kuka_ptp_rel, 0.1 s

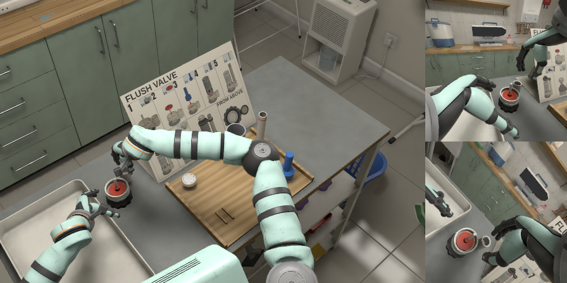R joints 105 57 -78 84 -129 79 -149, 665 -165 150, 1 0 -100, 100 2 1, 36, tips 12 15 104, 20 64 105, 6 64 105. L joints 79 35 -51 95 64 -69 115, 607 -64 125, 6 -71 -70, -100 -8 0, 81, tips 13 10 103, 18 -89 104, 3 -90 105. Torso joints 181. Base. Camera -89 132 1129, 51 -42 -75, -63 -78 0

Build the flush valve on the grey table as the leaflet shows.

R: PTP_REL {A1 -0.18, A2 3.56, A3 -0.13, A4 3.51, A5 -0.62, A6 1.91, A7 1.81}
R: GRIP(37.6)
L: PTP_REL {A1 1.48, A2 -1.32, A3 -0.09, A4 -6.73, A5 3.90, A6 3.69, A7 -8.58}
